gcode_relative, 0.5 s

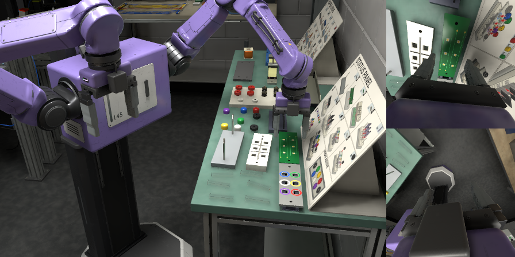R 390 -251 281, 0 0 -100, 0 -100 0, 94. L 528 265 66, 0 0 -100, 85 53 0, 71. Camera 1029 -677 672, -60 63 -49, 74 67 -4

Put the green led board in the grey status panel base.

T2 G91 G1 X-0.7 Y0.1 Z-24.1
